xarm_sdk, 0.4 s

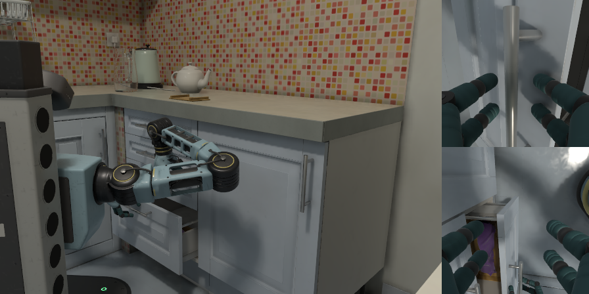R 337 -305 345, 13 -11 -99, -74 65 -17, 63, tips 19 -40 131, 19 40 131, -19 40 131, -19 -40 131. L 547 -101 174, 54 -48 -69, 51 -46 72, 35, tips 18 26 131, 19 -26 131, -19 -26 131, -19 26 131. Base. Camera -917 -548 784, 97 5 -22, 5 -100 1
right.set_servo_cartesian([336.7, -305.2, 345.3, -170.4, 0.4, -131.5])
right.set_gripper_position(481)
right.move_thumb(18.6, -39.8, 131.0)
right.move_index(18.6, 39.6, 131.1)
right.move_middle(-18.6, 39.7, 131.2)
right.move_ring(-18.6, -39.6, 131.5)
left.set_servo_cartesian([547.2, -100.9, 174.1, 133.5, -0.1, 48.4])
left.set_gripper_position(268)
left.move_thumb(18.4, 25.8, 131.4)
left.move_index(18.6, -25.7, 130.8)
left.move_middle(-18.6, -25.9, 130.7)
left.move_ring(-18.6, 25.8, 131.1)
base.move(0.0, 0.0, 0.0)

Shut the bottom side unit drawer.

right.set_servo_cartesian([336.8, -305.9, 344.9, -170.5, 0.0, -131.6])
right.set_gripper_position(482)
right.move_thumb(18.6, -39.1, 130.6)
right.move_index(18.6, 40.0, 131.1)
right.move_middle(-18.6, 39.8, 131.3)
right.move_ring(-18.6, -39.9, 131.5)
left.set_servo_cartesian([595.7, -142.7, 171.8, 132.1, -0.2, 48.3])
left.set_gripper_position(287)
left.move_thumb(18.4, 28.9, 132.1)
left.move_index(18.6, -25.3, 130.7)
left.move_middle(-18.6, -26.2, 130.3)
left.move_ring(-18.6, 30.5, 131.6)
